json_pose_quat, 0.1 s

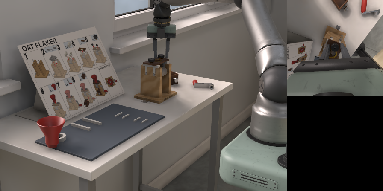R 604 -266 167, 0 0 -100, -89 -46 0, 35. Camera -352 1343 647, 51 -79 -33, -84 -55 1
{"arm": {"position": [0.604, -0.266, 0.167], "rotation": [0.001, 0.856, -0.517, -0.001], "gripper": 0.035}}

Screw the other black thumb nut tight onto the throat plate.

{"arm": {"rotation": [0.001, 0.875, -0.483, -0.001], "gripper": 0.020}}
